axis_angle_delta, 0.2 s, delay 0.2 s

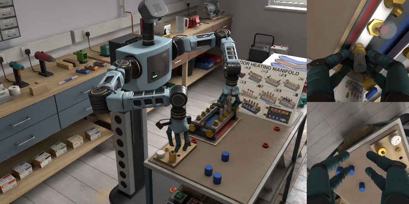R 464 -356 174, 0 0 -100, -84 54 0, 30, tips 19 -23 131, 19 23 131, -19 23 131, -19 -23 131. L 443 197 98, 0 0 -100, -86 -52 0, 30, tips 19 24 131, 19 -23 131, -19 -23 131, -19 23 131. Base. Camera 996 -1211 889, -54 71 -46, 80 60 -2

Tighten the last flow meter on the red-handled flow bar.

right position: 0.0 0.0 0.0; gripper: 3.0; thumb: -0.1 0.1 0.0; index: 0.0 0.0 0.0; middle: 0.0 0.0 0.0; ring: 0.0 0.0 0.0
left position: -0.5 -0.5 0.0; rotation: 0.00 0.00 1.00 20.6; gripper: 2.1; thumb: 0.0 -0.6 0.0; index: 0.0 0.4 0.0; middle: 0.0 0.5 0.0; ring: 0.0 -0.5 0.0
base: 0.0 0.0 0.0
